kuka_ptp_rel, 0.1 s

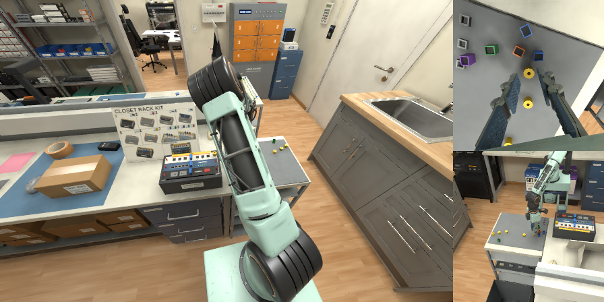R joints -20 47 -41 97 38 51 24, 548 -85 61, 1 -1 -100, 87 49 0, 33. Torso joints 399. Base. Camera -2 119 676, 68 -14 -72, -21 -98 0

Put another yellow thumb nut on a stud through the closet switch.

PTP_REL {A1 0.28, A2 0.52, A3 0.41, A4 -0.04, A5 0.33, A6 -0.51, A7 -0.20}
GRIP(29.7)
